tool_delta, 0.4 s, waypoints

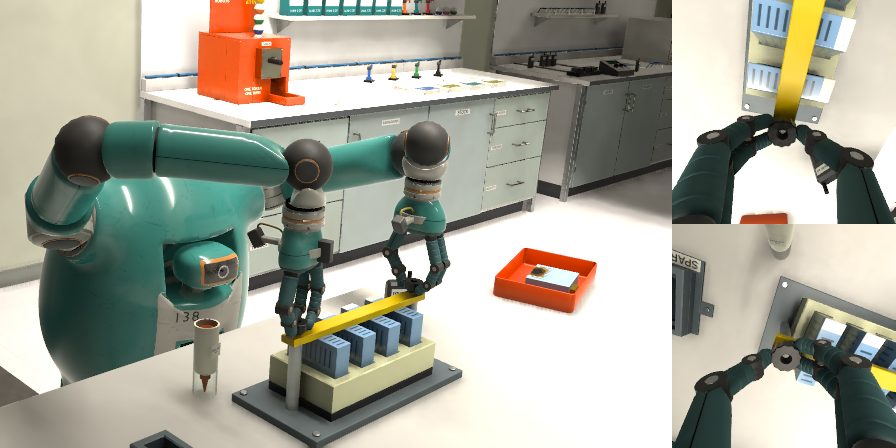R -18 524 1196, 0 100 1, 36 -1 93, 22, tips 0 -19 144, 12 20 146, -12 20 146. L 167 524 1398, 1 100 0, -82 1 57, 22, tips 0 20 145, 12 -20 146, -12 -19 146. Base. Camera 676, 2 30 95, 100 -7 0

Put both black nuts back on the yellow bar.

R503500501501500586485t500517492i500487495m500486495 L500500501499501588485t500483493i500514495m500514495 B500500500
